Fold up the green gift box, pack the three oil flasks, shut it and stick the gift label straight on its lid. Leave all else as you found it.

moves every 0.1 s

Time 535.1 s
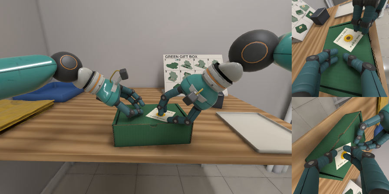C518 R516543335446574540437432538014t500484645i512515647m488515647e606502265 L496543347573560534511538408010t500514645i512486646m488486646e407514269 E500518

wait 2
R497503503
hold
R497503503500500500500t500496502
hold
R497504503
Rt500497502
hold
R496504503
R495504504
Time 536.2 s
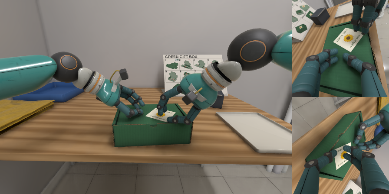C518 R516543335446574540436433538015t500483646i512515647m488515647e606501266 L496543347572560534511538408010t500514645i512486646m488486646e407514269 E500518

hold
Lt500510504
Rt500497501
Lt500511504
hold
R497504502
R496504502
hold
Lt500512503
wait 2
R496504503 Lt500512504
R495504503
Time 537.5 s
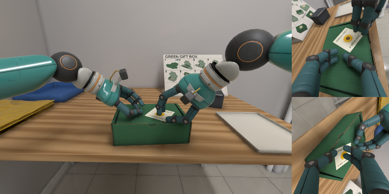C518 R515543335446574540436433538014t500484645i512515647m488515647e605501266 L496543348572560534511538408010t500514645i512486646m488486646e407513269 E500518

R495504503
hold
Lt500512504
hold
Lt500513504
R495504503t500499502
R494504504
Rt500499501
hold
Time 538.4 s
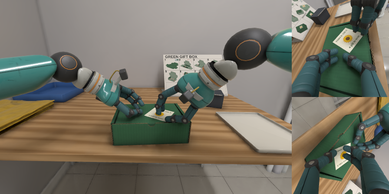C518 R514543336446574540436433538015t500483646i512515647m488515647e605501267 L496543348572560534511538408010t500514645i512486646m488486646e406513269 E500518

hold
R497504502t500499501
hold
L501505499
R498504501 L501501499
L500497496496503502500
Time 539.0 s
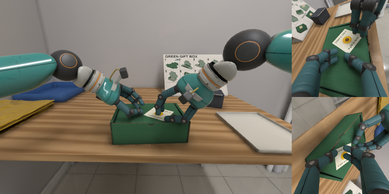C518 R514543336446574540436433538013t500485645i512515647m488515647e605502266 L496542347572561533511537408015t500519647i512486646m488486646e406513269 E500518

L499494491493506503500t500509502
Rt500497501 L498494486488509505500t500504501
Rt500496501 L498496481485512506500t500494498
L500500482485512506500t500491497
R500503501t500496501 L500505486488510505500t500492497
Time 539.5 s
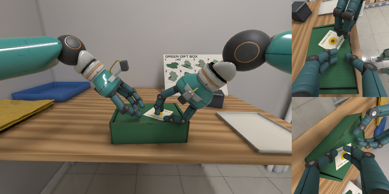C518 R514543336446574540437433538013t500485645i512515647m488515647e604502266 L495541338569572505490516402015t500519646i512486646m488486646e410506274 E500518

L499507492493506502500t500495499
L499508497
Rt500496501 L500508500
L500507500
Rt500496501 L500506500
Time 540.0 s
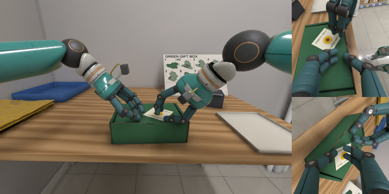C518 R514544336446574540437432538014t500484645i512515647m488515647e604502266 L495543337568573500487512402011t500515646i512486646m488487646e412506275 E500518

Rt500496501
L500506500m500499501
hold
Rt500495502
L499506500499500501500m500498502
hold
R500503502 L499507500
Rt500494502 L499508499m500497502
R499503503
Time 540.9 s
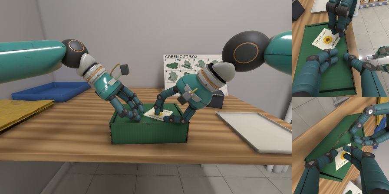C518 R514544336446574540437432538013t500485645i512515647m488515647e604502267 L495543337568573500487513402011t500515646i512486646m488487646e412506275 E500518

R499503504 L500509500
R498504504t500494502 Lm500497502
R497504504
hold
R498504504
Lm500496503
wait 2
R497504505
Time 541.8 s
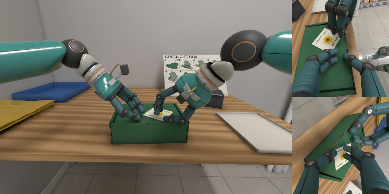C518 R513543337446574540436433538015t500483645i512515647m488515647e604502267 L495543337568573500487513402011t500515646i512486646m488487646e412506276 E500518

R496504505 Lm500495503
Rt500496503
Rt500497502
L500509500
Rt500498502 Lm500495503
hold
R496505506 Lm500495503
R495505506
